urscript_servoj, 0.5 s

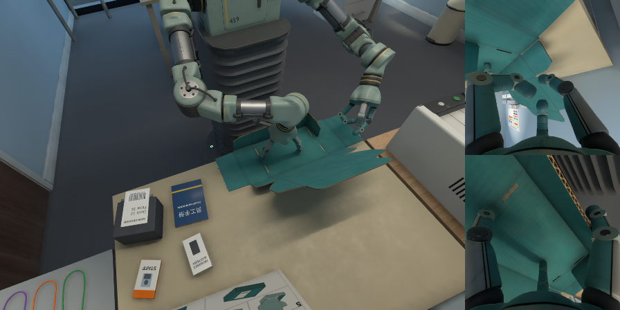R joints 68 14 -84 82 -131 110 101, 448 -22 27, -27 5 -96, -31 94 14, 142, tips 0 -83 147, 70 40 147, -70 42 147. L joints 26 42 -26 110 78 -77 -54, 550 213 89, 54 -47 -70, 42 87 -26, 9, tips 0 0 146, 16 -10 108, -16 -10 108. Torso joints 371. Base. Camera 906 -321 704, -57 15 -81, 35 93 -7
servoj([1.1818, 0.2524, -1.4687, 1.4249, -2.2926, 1.9244, 1.7668]) # right
rq_move(0) # right
set_thumb([0.000, -0.083, 0.147]) # right
set_index([0.070, 0.040, 0.147]) # right
set_middle([-0.070, 0.042, 0.147]) # right
servoj([0.4559, 0.7380, -0.4507, 1.9117, 1.3693, -1.3390, -0.9398]) # left
rq_move(238) # left
set_thumb([0.000, 0.000, 0.146]) # left
set_index([0.016, -0.010, 0.108]) # left
set_middle([-0.016, -0.010, 0.108]) # left
set_torso([0.371])
set_base([0.000, 0.000, 0.0000])

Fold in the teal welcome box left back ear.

servoj([1.1620, 0.2545, -1.4655, 1.3957, -2.2756, 1.9110, 1.7346]) # right
rq_move(16) # right
set_thumb([0.000, -0.081, 0.147]) # right
set_index([0.068, 0.040, 0.148]) # right
set_middle([-0.064, 0.036, 0.150]) # right
servoj([0.4884, 0.6226, -0.4713, 1.6373, 1.3106, -1.2065, -1.1831]) # left
rq_move(237) # left
set_thumb([0.000, -0.001, 0.146]) # left
set_index([0.016, -0.009, 0.109]) # left
set_middle([-0.016, -0.009, 0.109]) # left
set_base([0.000, 0.000, -0.0001])
